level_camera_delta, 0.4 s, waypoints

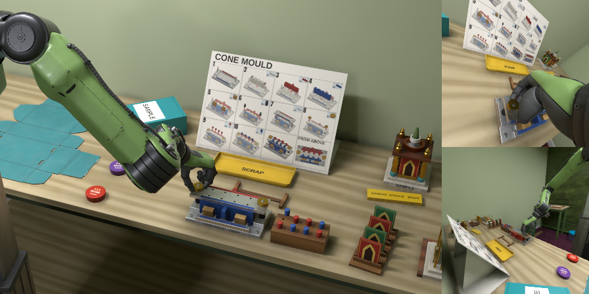R -54 1098 1388, 2 100 2, 84 -3 54, 21, tips 15 28 124, 24 64 125, 7 64 125, -10 41 58. Base. Camera 1180, 0 57 82, 100 -1 0

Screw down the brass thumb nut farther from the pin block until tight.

R500500501499525502484t504528489i498487496m499486494r500501498 B500500500
